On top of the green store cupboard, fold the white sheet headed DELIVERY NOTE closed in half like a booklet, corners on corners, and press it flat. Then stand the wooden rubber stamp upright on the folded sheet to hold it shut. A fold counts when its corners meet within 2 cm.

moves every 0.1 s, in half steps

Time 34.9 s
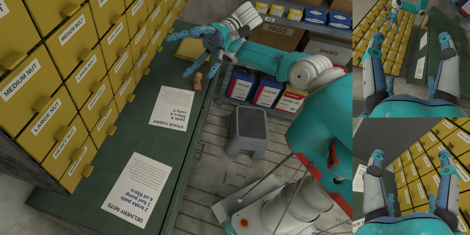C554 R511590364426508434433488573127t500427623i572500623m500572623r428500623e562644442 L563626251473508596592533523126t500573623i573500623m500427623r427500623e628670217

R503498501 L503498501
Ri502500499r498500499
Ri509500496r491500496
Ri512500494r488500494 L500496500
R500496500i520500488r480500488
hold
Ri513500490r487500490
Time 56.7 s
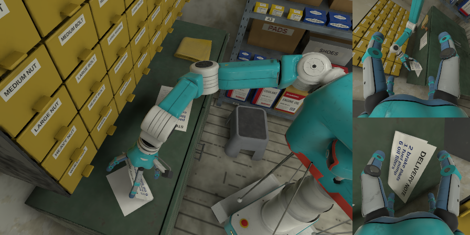C554 R475661318465592481407465504127t500429623i571500623m500570623r429500623e530633389 L562626251473508596592532523126t500573623i573500623m500427623r427500623e628669217

R481502490485534495500
R480506492486532497500
R482514492486530497500
R487524494490522497500e501510491
R494528496496512500500
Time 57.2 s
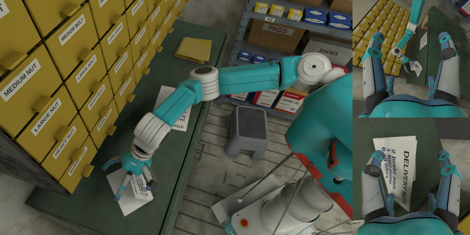C554 R470666315463591480410470532127t500429623i571500623m500570623r429500623e530636384 L562626251473508596592532523126t500573623i573500623m500427623r427500623e628669217

R498528501
R501524502
R503514501
R502504499
hold
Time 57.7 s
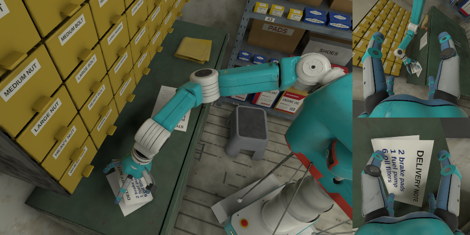C554 R470671315462591480410470532127t500429623i571500623m500570623r429500623e530638384 L562626251473508596592532523126t500573623i573500623m500427623r427500623e628669217

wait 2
R503502501
R503506501499498498500
R503508501
R503508501500498500500
R504508500
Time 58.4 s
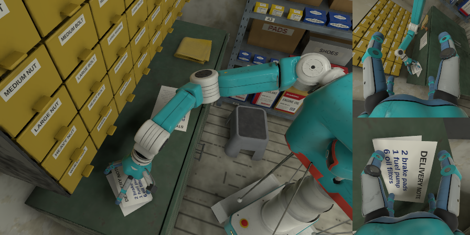C554 R470673315463591480410470531127t500429623i571500623m500570623r429500623e531639385 L562626251473508596592532523126t500573623i573500623m500427623r427500623e628670217

R504508499500496500500
R504506499500494500500
R504506499498494501500
R504506500498494501500
R503506501500494500500
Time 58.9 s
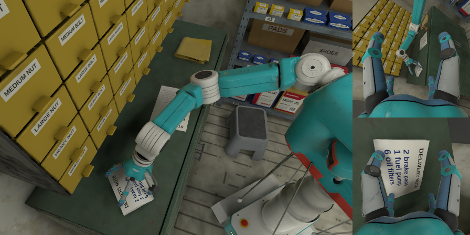C554 R471676315464591478408470527127t500429623i571500623m500570623r429500623e531641385 L562626251473508596592532523126t500573623i573500623m500427623r427500623e628670217

R502506499
R502508499
R503512501
R503516501r501500500
R503518501500500500500
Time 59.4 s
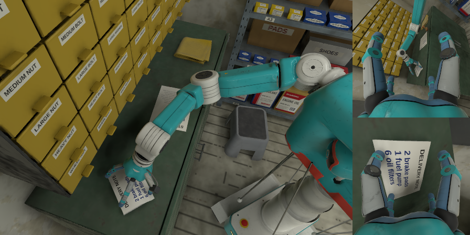C554 R471677315464591477408470525127t500429623i571500623m500570623r428500623e531641385 L563626251473508596592533523126t500573623i573500623m500427623r427500623e628669217

R501498502
hold
hold
hold
hold
